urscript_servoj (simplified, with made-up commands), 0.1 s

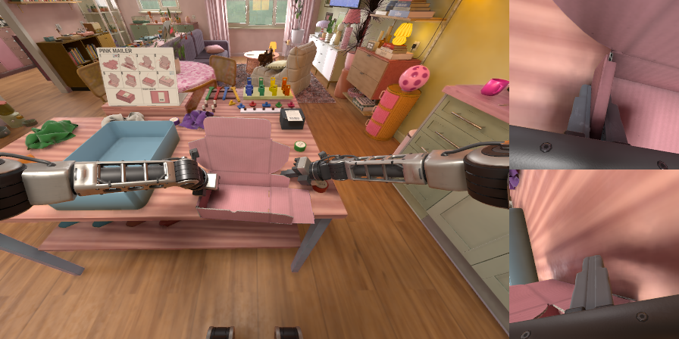R joints 78 36 -120 71 7 16 -36, 577 -116 836, 44 69 -58, -2 -63 -77, 0. L joints 72 40 -102 98 41 -56 -106, 522 168 827, 50 -3 -87, -5 -100 0, 9. Torso joints 442. Base. Head 0 45. Camera 121 -1 1317, 71 0 -71, 0 -100 0
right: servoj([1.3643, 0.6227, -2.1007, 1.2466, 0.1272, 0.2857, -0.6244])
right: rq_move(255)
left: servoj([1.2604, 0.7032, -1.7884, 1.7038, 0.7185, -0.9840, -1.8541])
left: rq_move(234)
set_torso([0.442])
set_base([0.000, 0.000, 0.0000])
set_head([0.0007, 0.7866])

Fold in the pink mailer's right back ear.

right: servoj([1.3554, 0.5962, -2.0966, 1.2376, 0.1232, 0.2820, -0.6239])
right: rq_move(254)
left: servoj([1.2264, 0.7441, -1.7819, 1.7821, 0.6212, -1.0461, -1.7249])
left: rq_move(255)
set_base([0.000, 0.000, 0.0003])
set_head([0.0021, 0.7866])
